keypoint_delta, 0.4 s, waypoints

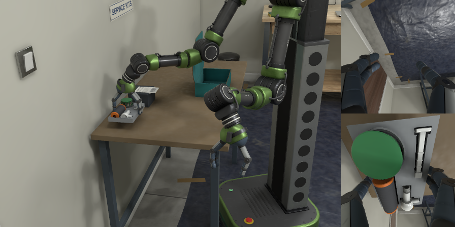R -238 737 1619, -3 99 -14, 98 0 -21, 111, tips 0 -64 145, 12 64 146, -12 64 147. L 161 702 1051, -15 98 -16, 83 3 -56, 79, tips 0 48 146, 12 -48 147, -12 -48 147. Base. Camera 1596, -2 43 90, 100 4 0

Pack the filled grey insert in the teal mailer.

R602470469516501489490500511t500517503i500484502m500485502 L500500500504500497497500502t500500500i500500500m500499500 B500500500
